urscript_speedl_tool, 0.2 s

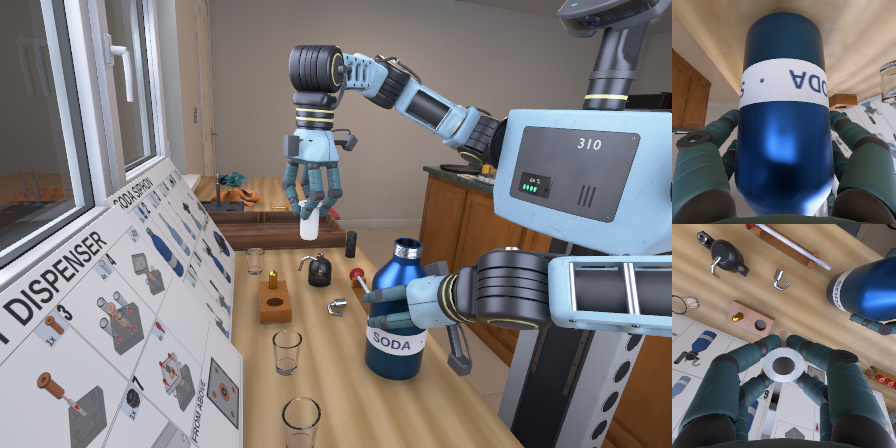R -34 158 565, 0 100 0, 66 0 -75, 5, tips 19 -11 129, 19 10 130, -19 10 130, -19 -10 130. L 124 283 477, -29 57 77, -94 -1 -35, 87, tips 19 52 131, 19 -52 132, -19 -53 132, -19 54 132. Base. Camera 1253, 2 31 95, 100 -7 0

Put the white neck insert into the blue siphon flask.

speedl(in_tool([0.035, 0.141, -0.206, 0.01, -0.03, -0.98]), a=5) # right
rq_move(255) # right
set_thumb([0.000, 0.000, 0.000]) # right
set_index([0.000, 0.000, 0.000]) # right
set_middle([0.000, 0.000, 0.000]) # right
set_ring([0.000, 0.000, 0.000]) # right
speedl(in_tool([0.000, 0.000, 0.000, 0.00, 0.00, 0.00]), a=5) # left
rq_move(89) # left
set_thumb([0.000, 0.000, 0.000]) # left
set_index([0.000, 0.000, 0.000]) # left
set_middle([0.000, 0.000, 0.000]) # left
set_ring([0.000, 0.000, 0.000]) # left
set_base([0.000, 0.000, 0.00])
